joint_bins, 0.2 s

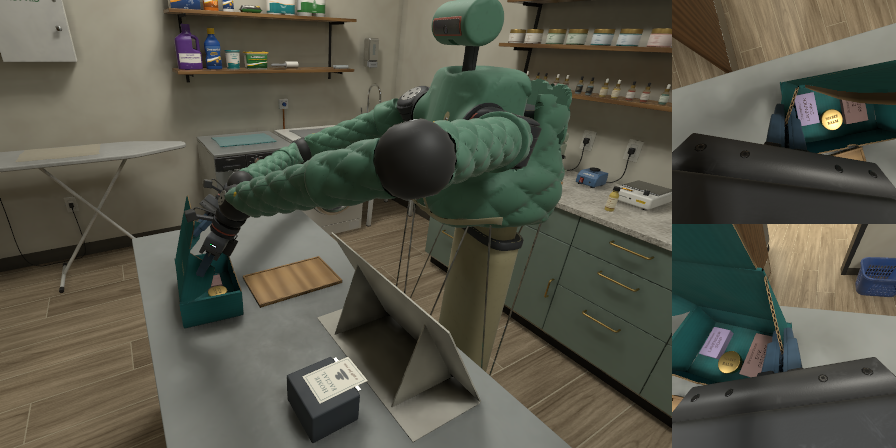R joints 57 41 -70 105 29 -49 38, 893 -88 160, 74 36 -57, 50 -86 12, 2. L joints 102 40 -120 105 61 -54 62, 866 171 174, 49 -3 -87, -26 -96 -12, 2. Torso joints 804. Base. Camera 782 1048 715, -26 -86 -44, -96 28 3

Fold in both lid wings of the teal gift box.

115 120 138 133 94 110 160 0 124 126 132 132 112 117 167 0 127 128 128 128
